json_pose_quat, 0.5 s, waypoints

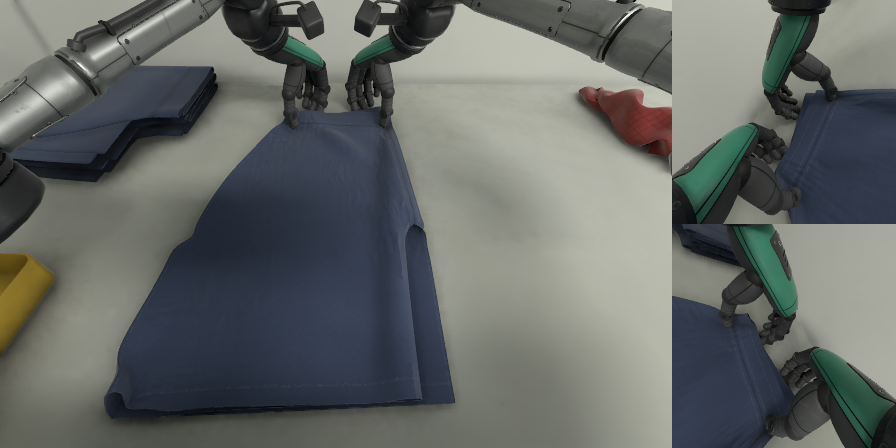R 772 -60 796, -4 -3 -100, 82 57 -5, 56, tips 15 10 124, 21 83 125, 4 78 125, -13 78 122, -28 80 109. L 763 54 797, -4 4 -100, -81 58 5, 48, tips 15 -14 124, 21 -78 125, 4 -77 125, -13 -78 122, -27 -79 109. Base. Head 0 26. Camera 260 0 1073, 66 0 -75, 0 -100 0
{"right": {"position": [0.772, -0.060, 0.796], "rotation": [0.012, -0.461, -0.887, 0.022], "gripper": 0.056, "thumb": [0.015, 0.010, 0.124], "index": [0.021, 0.083, 0.125], "middle": [0.004, 0.078, 0.125], "ring": [-0.013, 0.078, 0.122], "little": [-0.028, 0.080, 0.109]}, "left": {"position": [0.763, 0.054, 0.797], "rotation": [0.008, 0.457, -0.889, -0.025], "gripper": 0.048, "thumb": [0.015, -0.014, 0.124], "index": [0.021, -0.078, 0.125], "middle": [0.004, -0.077, 0.125], "ring": [-0.013, -0.078, 0.122], "little": [-0.027, -0.079, 0.109]}, "base": [0.000, 0.000, 0.000], "head": [0.001, 0.449]}

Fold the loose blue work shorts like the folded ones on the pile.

{"right": {"position": [0.772, -0.061, 0.790], "rotation": [0.013, -0.461, -0.887, 0.026], "gripper": 0.034, "thumb": [0.015, 0.016, 0.124], "index": [0.021, 0.077, 0.125], "middle": [0.004, 0.070, 0.125], "ring": [-0.013, 0.068, 0.122], "little": [-0.028, 0.072, 0.109]}, "left": {"position": [0.764, 0.054, 0.796], "rotation": [0.009, 0.457, -0.889, -0.025], "gripper": 0.033, "thumb": [0.015, -0.020, 0.124], "index": [0.021, -0.069, 0.125], "middle": [0.004, -0.068, 0.125], "ring": [-0.013, -0.067, 0.122], "little": [-0.027, -0.069, 0.109]}}
